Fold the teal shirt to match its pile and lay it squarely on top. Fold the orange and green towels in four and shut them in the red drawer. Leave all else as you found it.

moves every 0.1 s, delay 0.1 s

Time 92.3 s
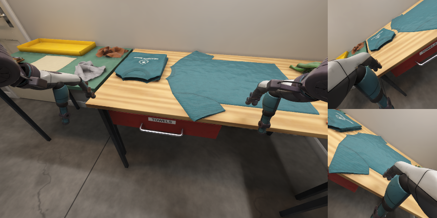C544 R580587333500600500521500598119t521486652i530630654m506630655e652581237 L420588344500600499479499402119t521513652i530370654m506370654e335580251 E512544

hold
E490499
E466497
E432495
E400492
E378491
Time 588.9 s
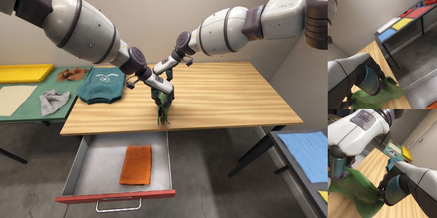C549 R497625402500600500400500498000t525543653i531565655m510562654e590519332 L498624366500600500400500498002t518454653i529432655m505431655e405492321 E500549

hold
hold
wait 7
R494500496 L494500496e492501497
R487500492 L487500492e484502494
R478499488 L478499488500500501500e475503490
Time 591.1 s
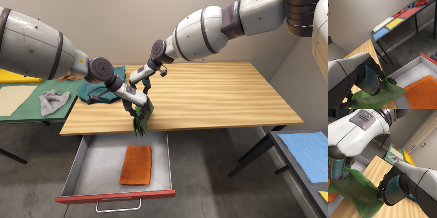C549 R467625383497600500400497498000t525543653i531565655m510562654e575512334 L468624347497600500400497497002t518454653i529432655m505432655e370498302 E500549

R473502480500500502500e489504503 L473501480499500502500e469515473
R472500481e490503502 L473500481t508461482e469514470
R473500480500500502500 L473500480499500502500e471515470
R472500479500499502500 L473500479499499502500e470517467
R471500478500499502500 L473500478500499502500e470520464
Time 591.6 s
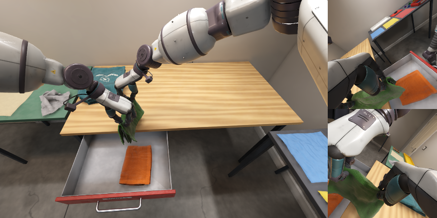C549 R452625373494600500400494497000t525543653i531565655m510562654e567512335 L453624337494600500400494497002t518454653i529432655m505432655e353506286 E500549

R472500477500499502500 L473500478500500502500e470525461
R472499478500500502500 L473499478500500502500e471530458
R473501478500500502500 L473500477499500502500e472536456
R472501477 L473501478499500502500e476537456
R473504476499499502500 L473503477499500502500e478539453
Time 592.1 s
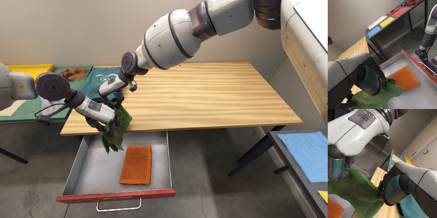C549 R437624362491600500401491496000t525543653i532565655m510562654e557509336 L438624326491600500400491496002t518454653i529432655m505432655e337521265 E500549

R472497480 L473499480500499502500e483535453
R474499479500500502500m497486493 L474501479500499502500e487529455
R475504478500500502500i497474487 L475502478500500502500e491526458
R474500481500500502500 L475500480500500502500i500526488e494522459
R474500481500499502500t502538483e479501498 L475500482499500503500
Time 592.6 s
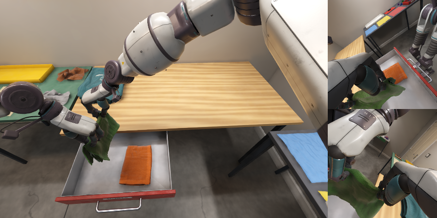C549 R422625350488599500401488496000t524543653i531565655m508562654e544508335 L424625313488599500401488496002t518454653i529432655m505432655e328539239 E500549

R475501483e482504499 L474502483
R475502484500500502500e483507500 L475502484500500502500m501513493e498512465
R474506484500500502500e480509500 L474506484500499503500i499526488
R473510484500500503500e475508498 L473510484
R473518485e473513498 L473517485499500502500
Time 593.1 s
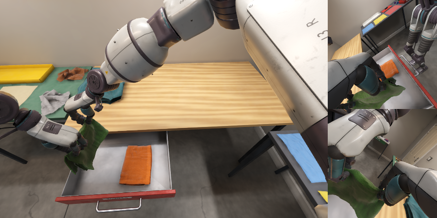C549 R408626340485599499401485495000t524543653i530565655m508561654e533510334 L410626304485599500401485495002t519455653i530433655m505432654e326547219 E500549

R474522487500500502500 L474522486499501503500
R477527489500500502500 L477527488m502513494
R482529491500500503500 L481528492500500503500
R487529495 L487528495
R492530497 L491529497e498495505
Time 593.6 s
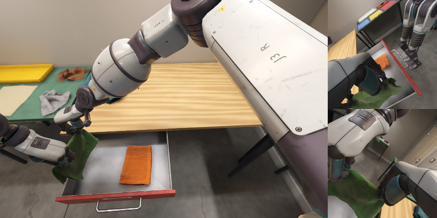C549 R395639333481598499402481495000t524544653i530565655m508561654e521520334 L397638297481598499402481496002t520455653i531433655m507432655e327549208 E500549

R494530499 L494531498e499493510
R496533499 L496533498e498494514
R498529500 L497528500e498495514
R499521500 L499520500
R500510500 L500510500
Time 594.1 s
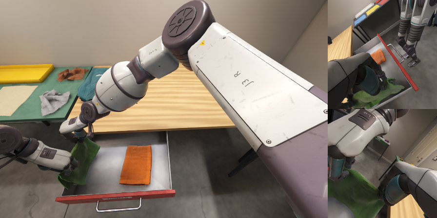C549 R392655332480598499402480495000t524544653i530565655m508562655e517536334 L394655296480598499402480496002t520455653i531433655m507432655e327547214 E500549

hold
hold
hold
hold
hold
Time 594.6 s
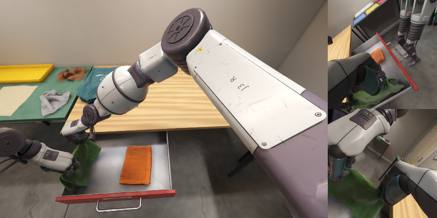C549 R392658332480598499402480495000t524544653i530565655m508562655e516538334 L394657296480598499402480495002t520455653i531433655m507432655e327547215 E500549

hold
hold
hold
hold
hold
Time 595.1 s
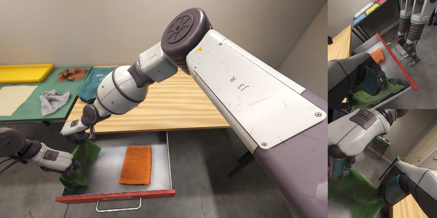C549 R392658332480598499402480495000t524544653i530565655m508562655e516538334 L394657296480598499402480495002t520455653i531433655m507432655e327547215 E500549

hold
hold
hold
hold
hold
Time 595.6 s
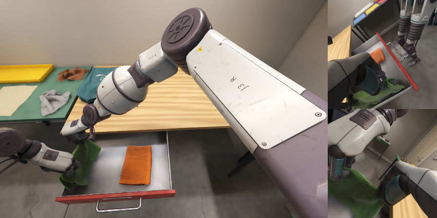C549 R392658332480598499402480495000t524544653i530565655m508562655e516538334 L394657296480598499402480495002t520455653i531433655m507432655e327547215 E500549

hold
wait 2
R500503501 L500504500
R500507501 L501508501500500501500
R501512502500500501500 L501512502
R502514502 L502514502500500501500
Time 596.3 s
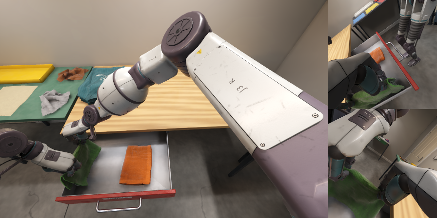C549 R392660333480598499402480495000t524544653i530565655m508562655e516539335 L394660297479598499402479495002t520455653i531433655m507432655e327547217 E500549

R503513502500500502500 L503514502500499502500
R504510502 L505511501
R508509502500501503500 L508508501500500503500
R512507501500500503500 L512506501500501503500
R517507501500500503500 L517506501500500503500
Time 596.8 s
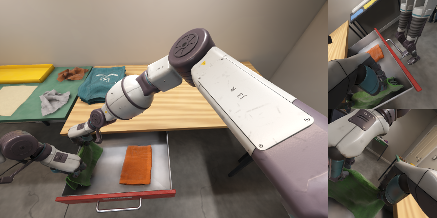C549 R394666333476597499403476495000t524544653i530565655m508562655e521548336 L397666298476597499403476495002t520455653i531434655m507432655e327547224 E500549

R518505502500500504500 L518505501500500503500
R518506501499500504500 L518506500500500504500
R518506501499500503500 L517506500500500504500
R516507501500500504500 L516506500500500504500
R515507501500500505500 L515507501500500504500
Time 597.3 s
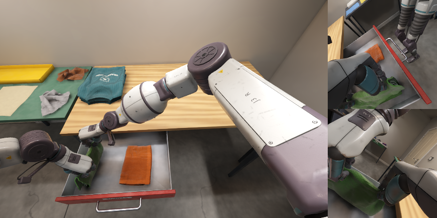C549 R403669334470595499405470495000t524544653i530566655m508562655e535557338 L405669298469595499405469495002t520455653i531434655m507432654e327548235 E500549

R515509501499500504500 L515508500500500504500
R515508501499500504500 L515507500499500504500e504507521
R514508500500500505500 L514507500499500504500
R514509500500500505500 L513508500500500504500
R512506501500500504500 L511506501500501504500e505509517
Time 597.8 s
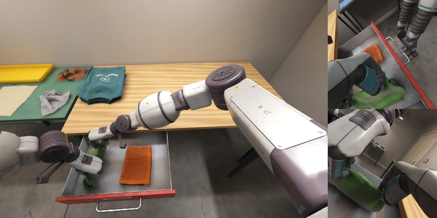C549 R411673334462593499407462496000t524544653i530566655m508562655e551572336 L413673298462593498408462495002t520455653i531434655m507433654e330551247 E500549

R509505501 L509505500e504509511
L504503500500500501500
hold
hold
R500500500 L500500499
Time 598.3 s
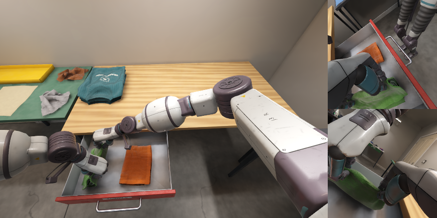C549 R414675334460592499408460496000t524544653i530566655m508562655e558581333 L416675298459591498409459495002t520456653i531434655m507433654e332554253 E500549

hold
R501500500500500501500
R500500500
R501501500 L501501500500500501500
R503502500500500501500 L504502500
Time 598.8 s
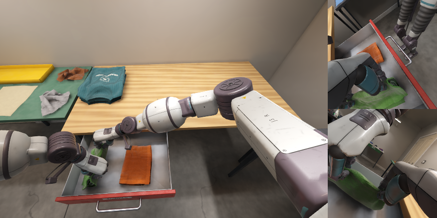C549 R414674334459591498409459496000t524544653i530566655m508562655e559582333 L416675298459591498409459495002t520456653i531434655m507433654e331554252 E500549

R507506500499500502500 L507505500500500502500
R511508500499499503500 L510507500500500503500
R513508502500500504500e525538481 L513508500500500504500
R513509501500500504500e525539478 L513508500500500504500
R513510500500500504500i498473487e521537477 L512509500500500504500
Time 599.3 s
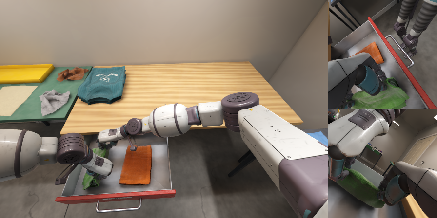C549 R418678334455589498411455496000t524544653i530566655m508562655e567593327 L420678298455589498411455495002t520456654i531434655m507433654e334556259 E500549

R512508501500500504500e519533476 L511509500500500504500
R511510500499500504500e517533476 L511509499499501504500e509514516
R512510501499500504500m499485492e515531476 L512509500499501503500e509516513
R512510500500500504500e513528477 L511510500500500503500e509515514
R511509501500500504500 L511509501500500504500t507459481
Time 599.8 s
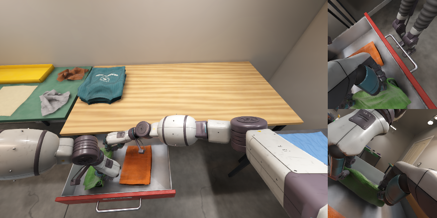C549 R424682334449586497414449496000t525544653i532566655m509562655e577610315 L426683298449586498414449496002t520456654i531434654m507433654e339563269 E500549

R511511500500500504500 L511510500500500504500
R512511501500500503500 L511510500500500503500e510515512
R510509500500500503500 L510509500500500502500e509516508
R507507500 L507507500500500502500e507514505
R504505500500500502500 L504505500500500502500e504510502
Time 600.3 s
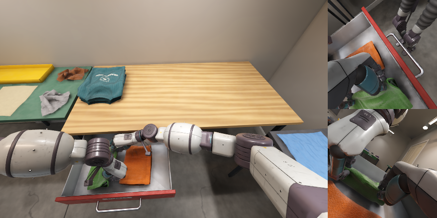C549 R430687334444583497417444496000t525544653i532566655m510563656e581622304 L432687298444583497417444496001t520456654i531435654m507433654e344570276 E500549

R502501501500500501500
Li497524488m500513493
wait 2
Lm500513494
L501500500t507459482
R501500500t500527489i497482491m497492494 L502500500t505470488i498515493m500507496
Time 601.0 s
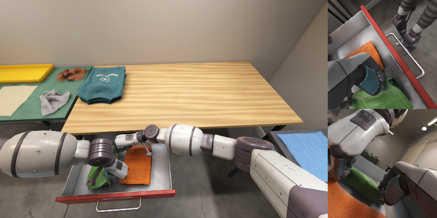C549 R431688335443582497418443496000t525544653i532566655m510563656e582624302 L432688299443582497418443496001t519456654i531435654m506433654e345573277 E500549

R503501501500500501500t498508497i498501498m497504498 L504500500500500501500t503490496i499499498m500496499
R504501501t497494500i499515501m498514499 L505500501t503505499i499488500m500488500
R505501501500501501500t498491501i500513499m498516499 L505500501500500501500t503508500i500487500m500488500
R504499501t497488502i500510499m498515500 L504500501t503510500i500488500m500490500
R504500499t498494501i500503499m499507500 L505500500i500494500m500496500e502507500
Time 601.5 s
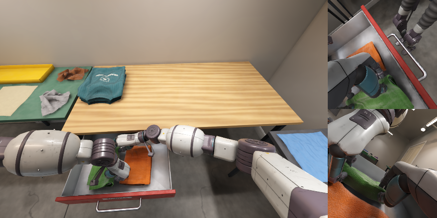C549 R432689335442582497419442496018t522539653i530579655m506577654e583625300 L434688299442582497418442496018t521461653i530423654m506422654e347574278 E500549

R504500499t499499500m500501500 L505500500t500502500i500499500m500500501e502509498
R505500500i500499500m500498500 L504500500t500499500i500502500e502509498
Le501505498
R501500500i500499500 L501500500
hold
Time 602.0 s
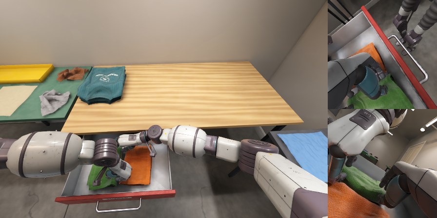C549 R434688335442581497419442496023t521536653i530580654m506580654e585625299 L436688299442582497419442496023t522464653i530420654m506420655e348578278 E500549

hold
hold
hold
R505500500 L505500500
R510499500500499499500 L510499500
R515498500 L514498500
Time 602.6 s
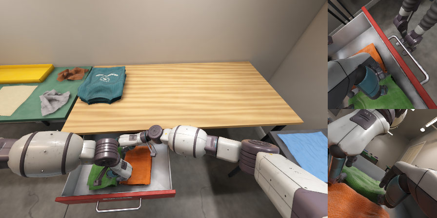C549 R436688335442582497418442496023t521536653i530579654m505580654e586625299 L438688299442582497418442496022t522463653i530421654m506420655e348578278 E500549

R517496501500499499500 L516496501500500499500e506511502
R515494500500500497500 L515494501500500497500e503509498
R512491501501500496500 L512492500500500496500
R509487501500500495500 L509488501500500495500
R509485500500500494500 L508485500500500494500
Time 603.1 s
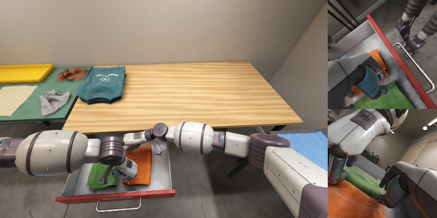C549 R443685335446584497416446495023t521536653i530579654m505580654e593619302 L445685299446584497416446496022t522463653i530421654m506421655e350582280 E500549

R507480501500500493500 L507481501500500493500
R505479500500499494500 L506480500500500494500
R503481501500499495500 L503481500500500495500
R502486500500500496500 L501486500500500496500
R500492501 L500492501
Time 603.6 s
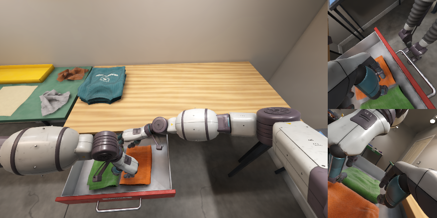C549 R447676336455589498411455495023t521536653i530579654m505580654e596598316 L449676299455589497411455496022t522463653i530421654m506421655e347578276 E500549

R500497500
hold
hold
R501493501500500498500t500498500i500502500m500502500 L497492500501498497500m500503500
R503485500500501497500t500494500i500506500m500506500 L493484499502496494500t500497501i500503501m500506500e485483481
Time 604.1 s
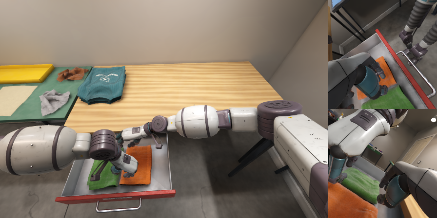C549 R447674335456590498410456495023t521536653i530579654m505580654e595593319 L449674299457590497410456495022t522463653i530421654m506421655e345576275 E500549

R505474501500501496500t500491500i500509500m500509500e498452521 L487475499502493490500e477474468
R508472500500502495500t501489500i500511500m500511500e495440524 L485471497502492488500t500496500i500504500m500506499e474471458
R510470501500502494500t501489500i500511500m500511500e489426526 L483471497503491486500t500494500i500506500m500506500e474470450
R513470502500502493500t500490500i500510500m500510500e484420522 L483473497503491485500t500494500i500506500m500506500
R515476501499503493500t500493500 L482481496503490486500i500506500m500505500
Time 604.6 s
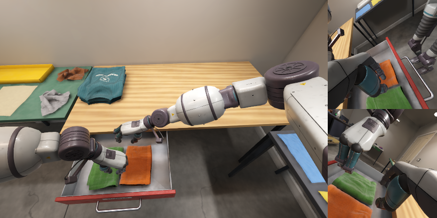C549 R451661336464593500407464498050t522523653i530593654m505594654e593566330 L442660299476597497405476481010t522458653i530426655m506430655e334563257 E500549

R516478502500504494500 L483488496503489486500t500495500i500507500m500505500
R520483502500505496500 L483496494505489487500t499495500i500507500
R523484504499507498500 L482499493507488489500t499494500m500502500
R526487503499508499500e503463496 L482500491507487490500t500497499i500504499m500502499
R528487504500508499500e509467493 L482499490507487491500t501490497i500507497m500503498
